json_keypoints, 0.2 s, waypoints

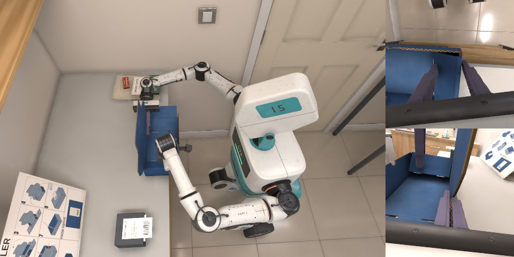R 526 -244 887, 15 95 -26, 99 -16 0, 3. L 441 -47 892, -2 -7 -100, -3 100 -7, 55. Base. Camera 451 433 2005, -12 -50 -86, -98 20 1
{"right": {"points": [507.8, -358.1, 917.7, 514.9, -241.9, 886.5, 537.2, -245.4, 886.6]}, "left": {"points": [442.7, -38.6, 1012.1, 439.4, -9.4, 889.9, 442.0, -84.0, 894.8]}, "base": [0.0, 0.0, 0.000]}

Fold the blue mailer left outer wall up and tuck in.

{"right": {"points": [508.2, -357.6, 916.7, 515.2, -241.4, 885.7, 535.1, -244.3, 885.8]}, "left": {"points": [458.7, -47.0, 1001.5, 461.0, -11.6, 881.0, 454.1, -85.9, 882.1]}}
